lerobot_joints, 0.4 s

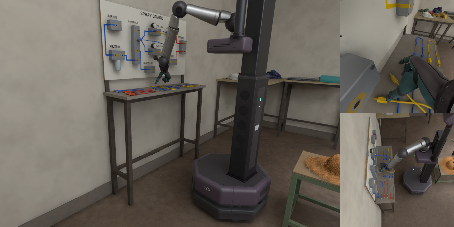R joints -42 78 -17 83 113 -34 13, 609 139 821, 54 8 -84, 16 -99 0, 72, tips 15 -12 123, 15 106 124, 7 44 75, -10 40 66, -21 39 60. Torso joints 812. Base. Camera -670 1207 996, 71 -66 -25, -67 -74 2
{"j1.pos": -42.1, "j2.pos": 77.5, "j3.pos": -17.1, "j4.pos": 82.9, "j5.pos": 112.6, "j6.pos": -33.8, "j7.pos": 13.1, "grip.pos": 75, "thumb_x.pos": 14.9, "thumb_y.pos": -12.2, "thumb_z.pos": 122.8, "index_x.pos": 15.3, "index_y.pos": 105.8, "index_z.pos": 123.5, "middle_x.pos": 6.6, "middle_y.pos": 44.1, "middle_z.pos": 74.5, "ring_x.pos": -9.9, "ring_y.pos": 40.2, "ring_z.pos": 65.9, "little_x.pos": -21.0, "little_y.pos": 39.5, "little_z.pos": 59.6, "t1.pos": 811.9, "forward.pos": 0.0, "left.pos": 0.0, "turn_left.pos": 0.0}

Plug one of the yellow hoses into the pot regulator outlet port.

{"j1.pos": -42.4, "j2.pos": 75.8, "j3.pos": -16.0, "j4.pos": 84.1, "j5.pos": 112.4, "j6.pos": -34.0, "j7.pos": 10.5, "grip.pos": 47, "thumb_x.pos": 14.9, "thumb_y.pos": 5.6, "thumb_z.pos": 121.6, "index_x.pos": 15.3, "index_y.pos": 86.2, "index_z.pos": 120.5, "middle_x.pos": 6.6, "middle_y.pos": 44.0, "middle_z.pos": 74.5, "ring_x.pos": -9.9, "ring_y.pos": 40.2, "ring_z.pos": 65.9, "little_x.pos": -20.6, "little_y.pos": 39.5, "little_z.pos": 59.7, "t1.pos": 811.9, "forward.pos": 0.0, "left.pos": 0.0, "turn_left.pos": 0.0}
